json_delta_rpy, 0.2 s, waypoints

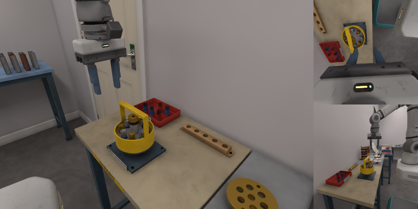R 348 240 1069, 1 1 -100, -98 -17 -1, 46. Base. Camera 227 -193 1243, 47 74 -47, 84 -54 -1

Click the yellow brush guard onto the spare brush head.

{"arm": {"position": {"x": -15.6, "y": -2.2, "z": 1.5}, "rotation": {"roll": -0.3, "pitch": 0.6, "yaw": -0.6}}, "base": {"forward": 0.5, "left": 0.0, "turn_left": 0.0}}
